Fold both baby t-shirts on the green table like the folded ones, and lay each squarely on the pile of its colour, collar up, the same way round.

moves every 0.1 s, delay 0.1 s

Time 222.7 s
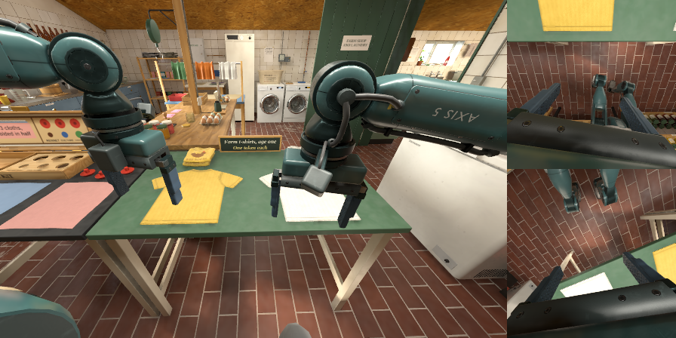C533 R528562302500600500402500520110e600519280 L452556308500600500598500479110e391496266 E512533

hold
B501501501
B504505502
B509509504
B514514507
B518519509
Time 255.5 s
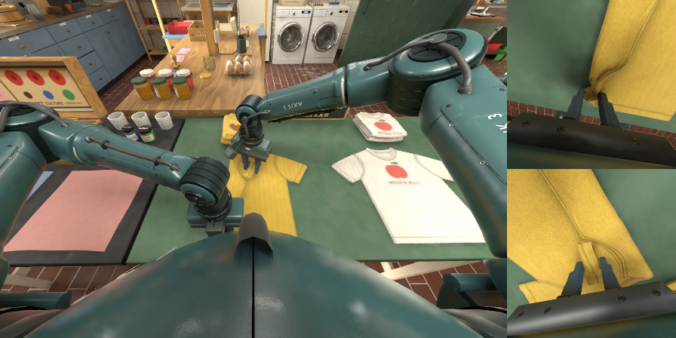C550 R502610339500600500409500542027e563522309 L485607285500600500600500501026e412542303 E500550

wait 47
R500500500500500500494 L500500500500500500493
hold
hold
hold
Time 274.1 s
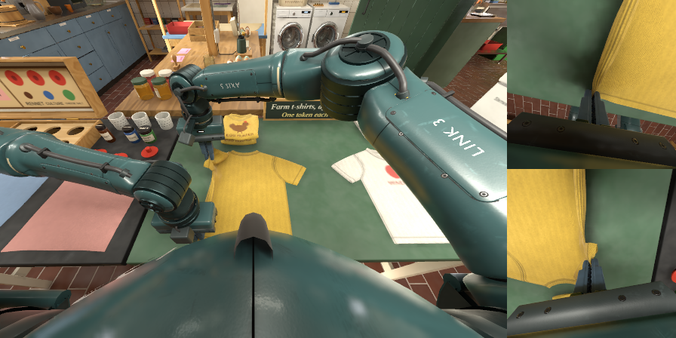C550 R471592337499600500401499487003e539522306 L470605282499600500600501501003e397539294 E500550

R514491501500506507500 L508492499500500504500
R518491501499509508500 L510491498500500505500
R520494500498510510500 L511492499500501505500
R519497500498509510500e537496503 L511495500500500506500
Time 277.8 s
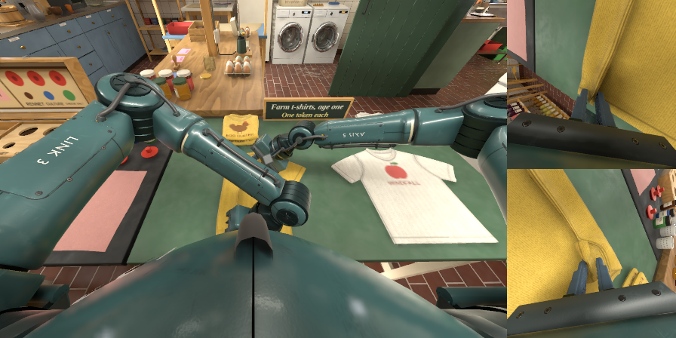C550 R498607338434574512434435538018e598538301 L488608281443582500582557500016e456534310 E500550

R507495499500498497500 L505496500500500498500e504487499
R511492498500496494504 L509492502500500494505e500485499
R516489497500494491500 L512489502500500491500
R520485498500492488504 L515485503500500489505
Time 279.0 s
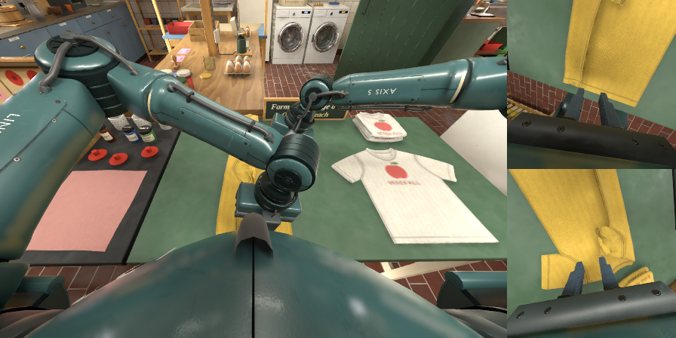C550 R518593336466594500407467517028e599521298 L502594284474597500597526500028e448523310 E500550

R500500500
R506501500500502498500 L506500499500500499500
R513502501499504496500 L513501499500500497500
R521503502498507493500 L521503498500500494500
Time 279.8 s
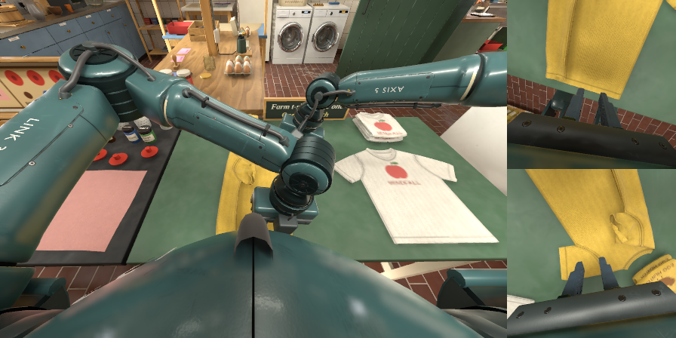C550 R530595337481598501407481532028e601518297 L514595282486599500599514500028e454527310 E500550

R520512503498510490500e494494502 L519511497500500493500
R520519503498509491500 L519517498500500493500
R519525503499508492500 L519524498500500494500
R514525501499507494500 L514523498500500495500
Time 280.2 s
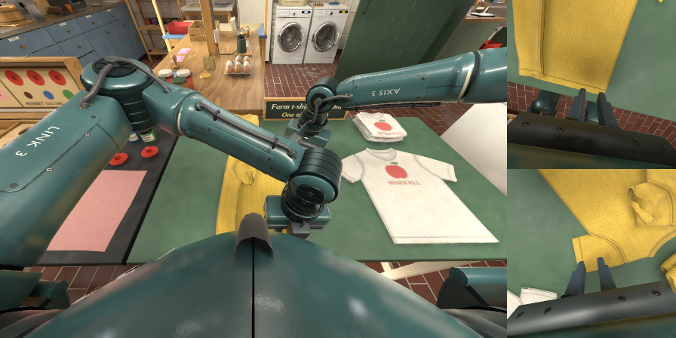C550 R539601338495600500411495546022e599518298 L523601281496600500600504500022e458532310 E500550

R508519501500505496500 L507519499
R503511500 L502510499500500498500e501503500
hold
L500500500
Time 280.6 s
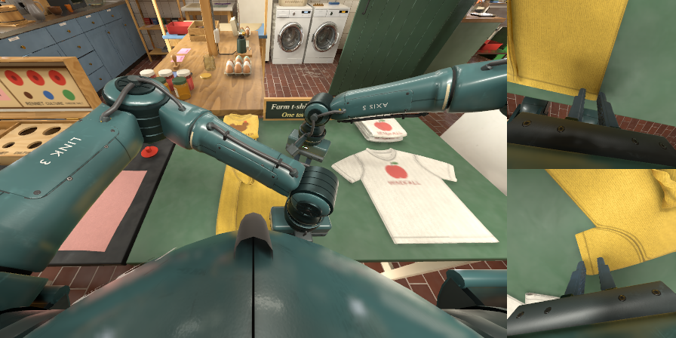C550 R542609338500600500414500551022e598520299 L526608280500600499600500500022e459535310 E500550

hold
hold
R500505500 L500505500
R500510500 L500510500
R500510500 L500510500
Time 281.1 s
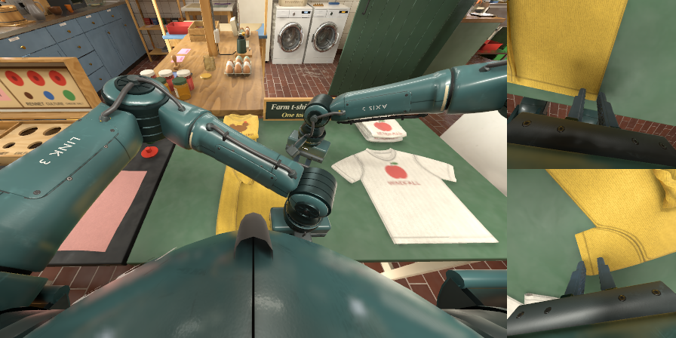C550 R542610338500600500414500551022e598521300 L526610280500600500600500500022e459536310 E500550

R500506501 L500505500
R500504501 L500503500
R500503500 L500503500
R500503500 L500503500
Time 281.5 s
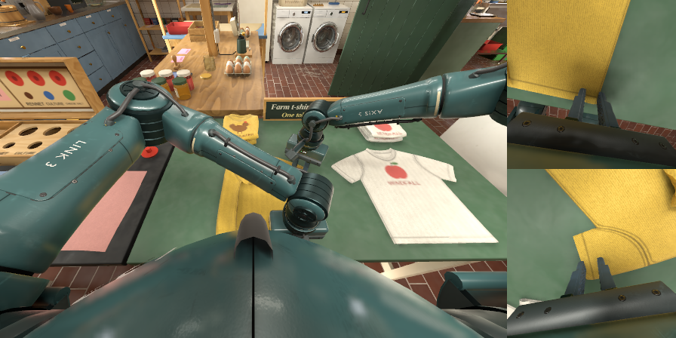C550 R542613339500600500414500551022e597522300 L526612280500600499600500500022e459537310 E500550

R500504500500501500495 L500503500500500500495
L499503500
R499504501500500500495 L498503500500500500493
L497503500
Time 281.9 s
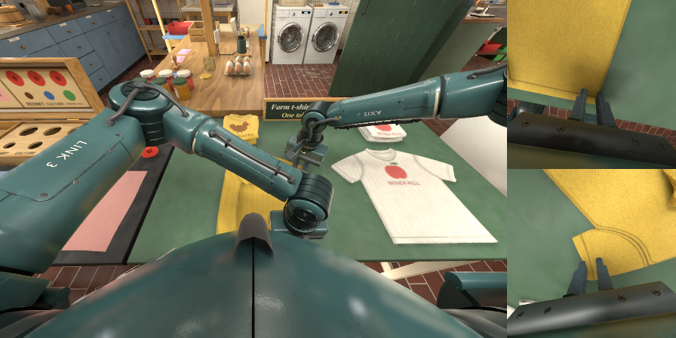C550 R542613339500600500414500552014e597522300 L525612280500600500600500500014e459537310 E500550

R498503501500500500496 L497503500500500500496
R498503501
R497503501499500500497 L497503500500500500497
R497503501
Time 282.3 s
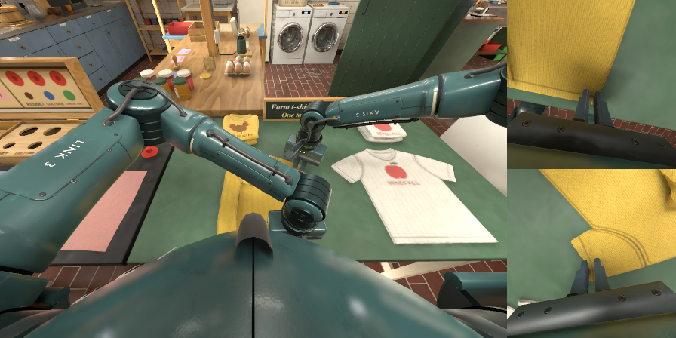C550 R541613339500600500414500551007e596522301 L525612280500600500600500500006e458537310 E500550

R498504501500500500495 L497503501500500500495
R498503501 L496503501
hold
R499504501
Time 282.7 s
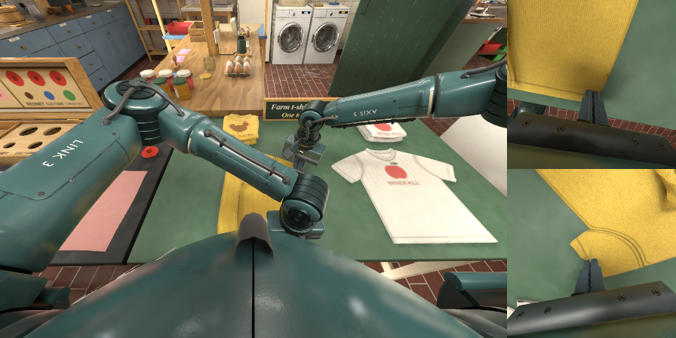C550 R541613340501600500414500551002e595523301 L524612280500600500600500500001e457537310 E500550

L498503500
R499503500
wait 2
R499498500500499502500 L498500501
R498493500500498504500 L497498501
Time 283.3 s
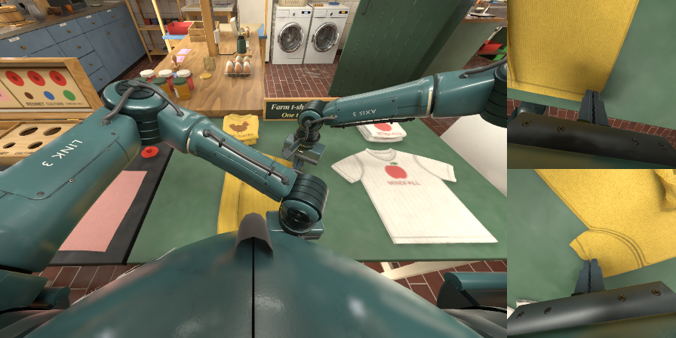C550 R540612340500600500414500551001e596522301 L523612280500600500600500500001e457537310 E500550

R496485500500496506500 L497495500
R493478500500495507500 L497491499
R492476500500495507500 L496490500
R490477500500495507500 L496491500
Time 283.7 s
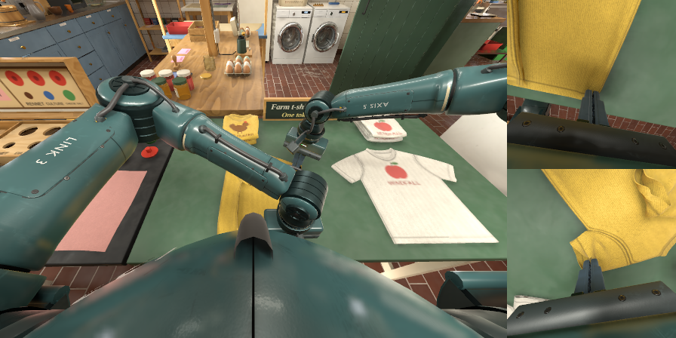C550 R538604340490600500411491545001e600521298 L522609280500600500600500500001e455535310 E500550

R488479499501493504500 L495492500500500499500
R487481499501491500500 L495493500
R485482499501490498500 L495494500500500499500
R484483499501491498500 L495495500500500498500
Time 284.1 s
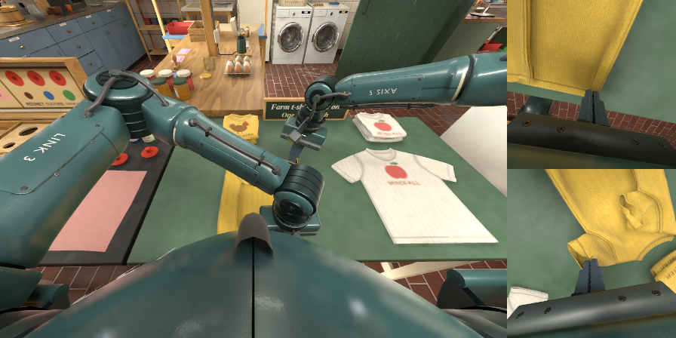C550 R532596339488599500407489534001e598518298 L520606280501600500600499500001e452533311 E500550

R482486499501490499500 L495496500500500498500
R482488500501489498500 L494496500500500498500
R481490500501489496500 L494497499500500496500
R481492499501489495500e477491507 L494497500500500495500
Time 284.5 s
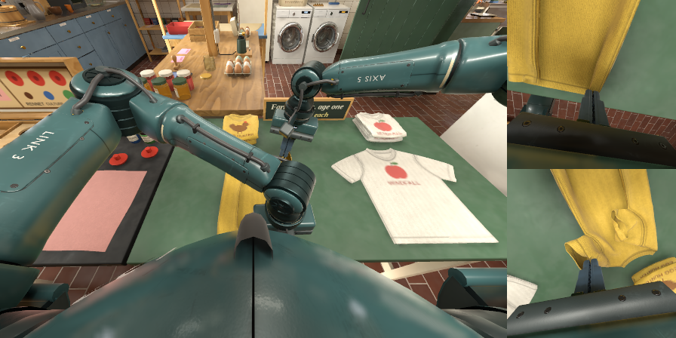C550 R524590339492600500402492519001e591515301 L517604280506600500600494500001e447533311 E500550

R481494499501488495500 L493498500500500495500
R482495500501488495500 L493498500500500495500
R484497500501490496500 L495499500500500496500
R488499500501493497500 L497500500500500497500
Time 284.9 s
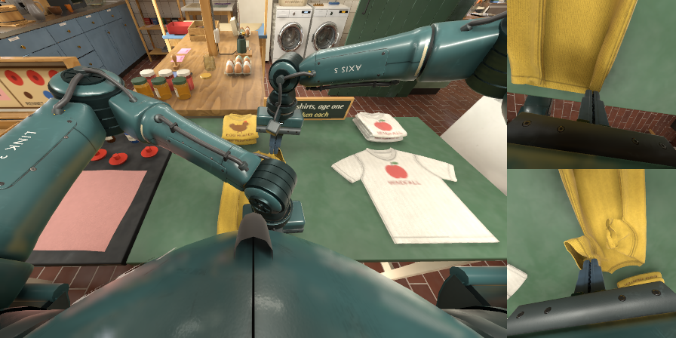C550 R517588339499600500400499503001e582513304 L515602280513599500599487500001e441533311 E500550

R494500500 L498500500
R499500500500499500500
hold
hold
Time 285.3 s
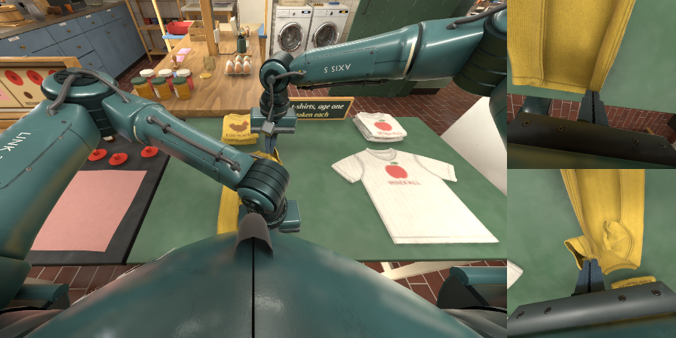C550 R515588339500600500400500500001e580513304 L514602280514599500599486500001e439533311 E500550

hold
hold
R496501500500498498500 L499500500500500498500
R492501500499496496500 L498501500500500496500
R487503500499495493500 L496501500500500494500
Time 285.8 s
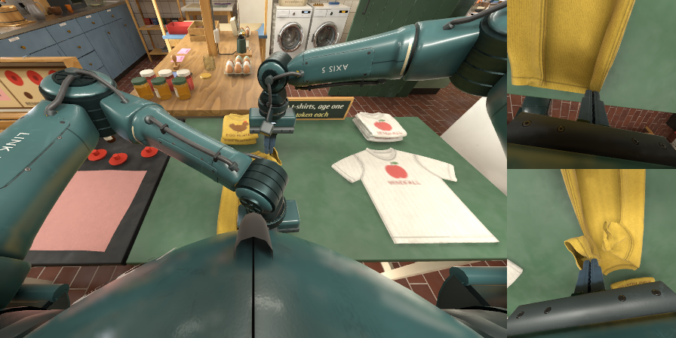C550 R514588339503600500400503497001e577513305 L514603280517599500599483500001e437534310 E500550

R485504500500493491500 L495501500500500493500
R484506500500492490500 L494500500500500492500
R485506500499492491500 L494500499500500492500
R486507500499492491500 L494501499500500492500
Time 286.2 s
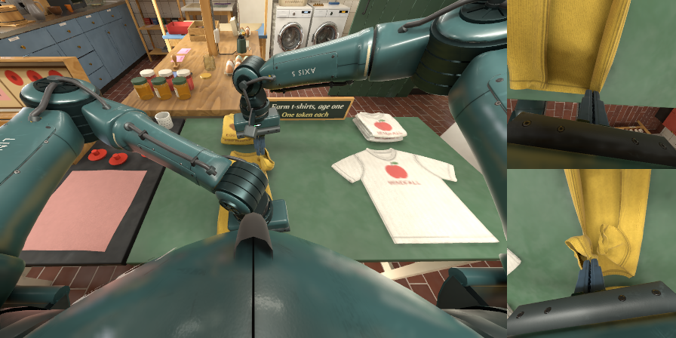C550 R507590339516599500402516486001e564514307 L512603280527596500596473500001e428536309 E500550

R487508500499492490500 L495501499500500491500
R487511500499493490500 L494502500501500490500
R487513500498493491500 L493504500501500489500e470509489
R489513501498493491500 L494505500500500489500
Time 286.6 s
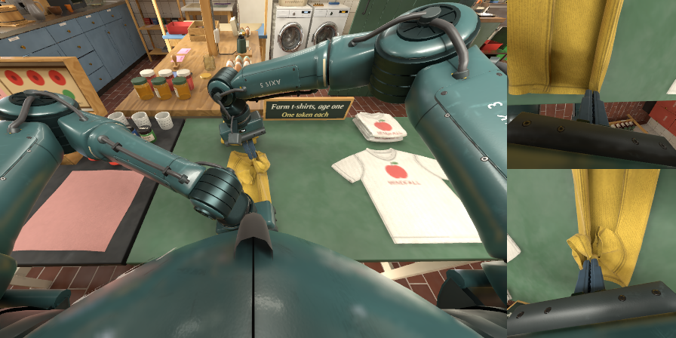C550 R502594339529596500407529475001e550518308 L509603280541591500591459500001e417540305 E500550

R490514500499493490500 L495505500500500489500
R491514500501493491500 L495505500500501488500
R492513500503493492500 L495505500500500488500
R495509501504494493500 L496504500500500490500
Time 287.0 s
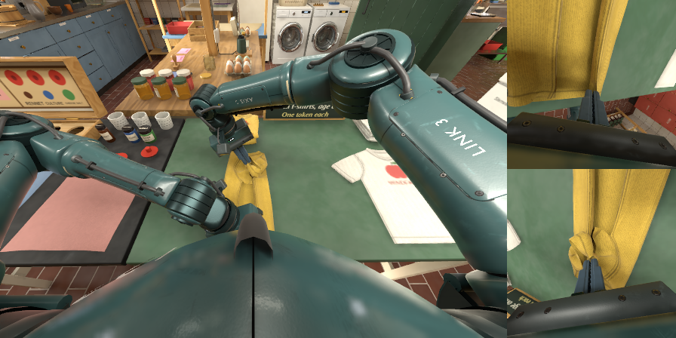C550 R498600339542591504415541466001e539523306 L507605280556583500583444500001e405546298 E500550

R497506500503496495500 L498503500500500493500
R499503500502498497500 L499502500
hold
hold
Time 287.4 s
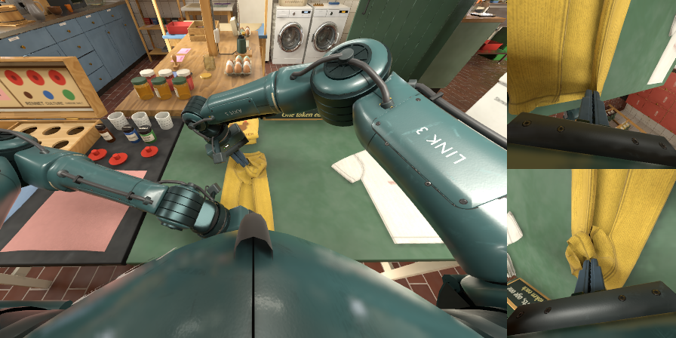C550 R497601339546588509419546465001e535524306 L507606280561579500579439500001e400548295 E500550

hold
hold
R497504500499499498500e495508499 L500502500
R494508500499498496500e490517498 L499504500
R493511500500498495500e485520497 L498506500
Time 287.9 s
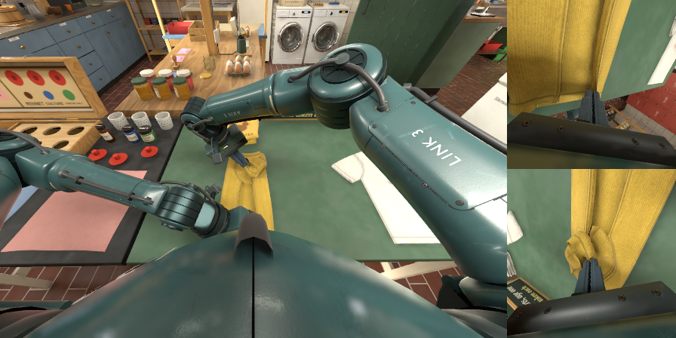C550 R496603339548587508420548463001e533528305 L507607280561579500579439500001e400549295 E500550

R493509500500498495500e485516495 L498505500
R496506500 L499503500
hold
hold
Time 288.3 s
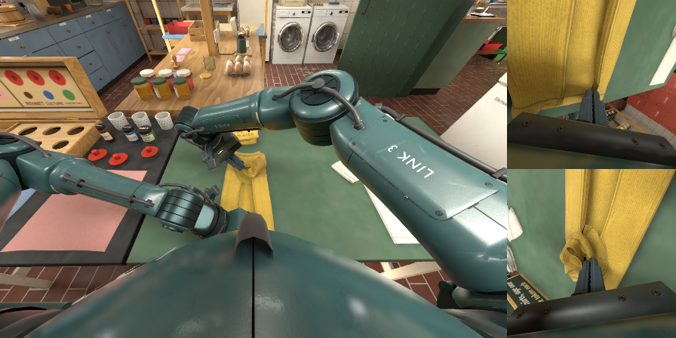C550 R494606339552585509423551462001e529532304 L506608280561579500579439500001e400550294 E500550

hold
R499499500500500500514 L499499500500500500515
R498499500 L498498500
R497498500 L498498500
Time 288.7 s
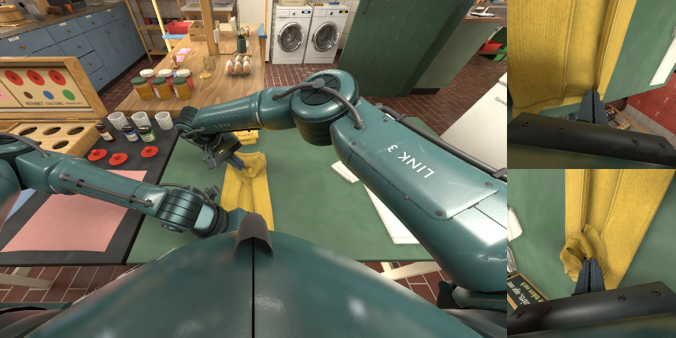C550 R493605339552585509423551462010e529532304 L506608280561579500579439500011e399549294 E500550

R497499500 L498499500
R497499500 L498499500
R496499500 L496498500
R494495499500502504500 L493495501500500504500
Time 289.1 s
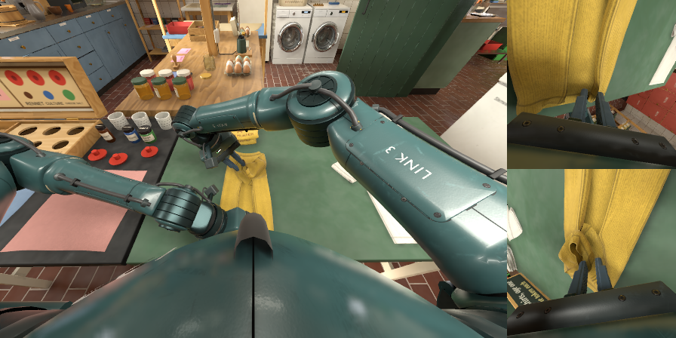C550 R492605339552585509423551462015e528532303 L505607280561579500579439500016e398549293 E500550

R492492498500504509500 L490492502500500509504
R492489498500505512500 L488488502500500513500
R491487498499506514505 L485487502500500514506e512469511
R491485497499507516500 L482485503500500516500e513467511
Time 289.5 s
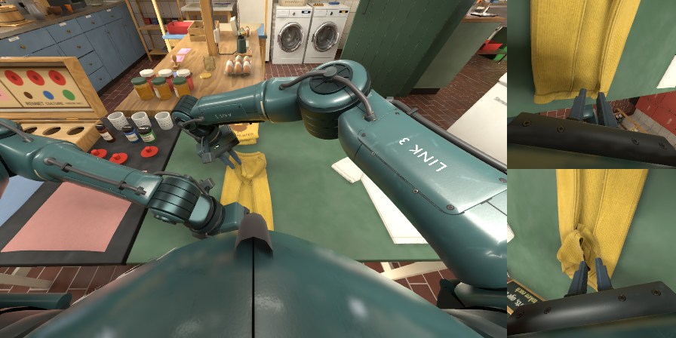C550 R488600338538592505413538467020e534528305 L499603281547588500588453500023e401539297 E500550

R493484497499508517500 L481484503499500518500
R497485497499508517500 L482484503499500518500
R500486497499507516503 L482486502500500517505
R503486497499506514500 L484486502500500515500
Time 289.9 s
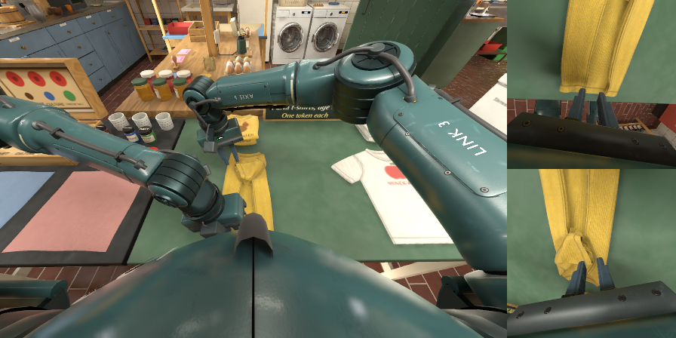C550 R487595337515599502404515477023e547524308 L491598282523597500597477500028e407527300 E500550

R505488497499505512500 L486488502499500513500
R504493499499504508500 L492493501499500508500
L497498501500500503500
hold
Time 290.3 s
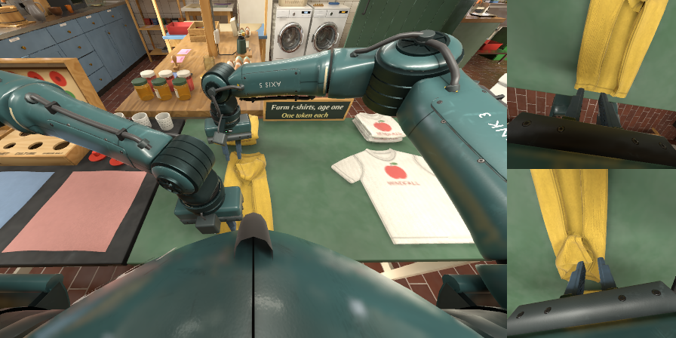C550 R488592336503600500402503483023e556522309 L487594283511599500599489500028e410523301 E500550

hold
R505501495500496500500 L499501500500504501500
R510501490500493500500 L497501500500508501500
R516500485500490500500 L495500500501512501500
